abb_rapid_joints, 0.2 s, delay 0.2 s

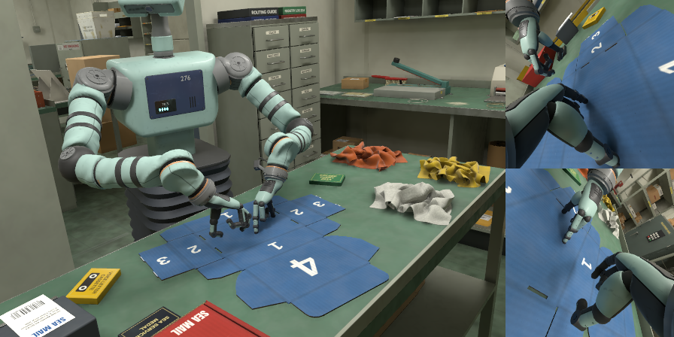R joints 55 34 -42 74 100 -73 -28, 561 -91 55, 13 1 -99, 19 98 3, 25, tips 13 13 91, 13 65 92, 5 36 62. L joints 41 31 -43 95 74 -73 12, 477 51 11, 0 0 -100, -51 86 0, 61, tips 13 12 102, 13 -89 104, 5 -36 62. Torso joints 299. Base. Camera 1354 -488 510, -82 48 -32, 52 85 -7
T_ROB_R: MoveAbsJ [54.6,33.7,-42.4,74.0,99.5,-73.0,-27.8], vmax, fine, tool0;
T_ROB_R: g_MoveTo 24.9;
T_ROB_R: Set_thumb [13.2,13.3,90.6];
T_ROB_R: Set_index [13.2,65.3,91.5];
T_ROB_R: Set_middle [4.9,36.2,62.5];
T_ROB_L: MoveAbsJ [41.3,31.1,-43.1,94.8,73.9,-73.1,11.6], vmax, fine, tool0;
T_ROB_L: g_MoveTo 61.3;
T_ROB_L: Set_thumb [12.8,11.6,102.5];
T_ROB_L: Set_index [13.0,-88.6,103.7];
T_ROB_L: Set_middle [4.9,-36.1,62.5];
Set_torso [298.7];
Set_base [0.0,0.0,0.0];

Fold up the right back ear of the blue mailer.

T_ROB_R: MoveAbsJ [52.8,36.8,-42.9,79.5,98.9,-73.4,-22.8], vmax, fine, tool0;
T_ROB_R: g_MoveTo 24.7;
T_ROB_R: Set_thumb [13.1,13.1,90.7];
T_ROB_R: Set_index [13.1,65.4,91.5];
T_ROB_R: Set_middle [4.9,36.1,62.5];
T_ROB_L: MoveAbsJ [40.9,30.7,-43.4,93.6,73.6,-72.2,10.1], vmax, fine, tool0;
T_ROB_L: g_MoveTo 46.0;
T_ROB_L: Set_thumb [10.8,5.1,103.5];
T_ROB_L: Set_index [14.8,-74.4,107.0];
T_ROB_L: Set_middle [4.9,-36.1,62.4];
Set_base [0.0,0.1,0.0];
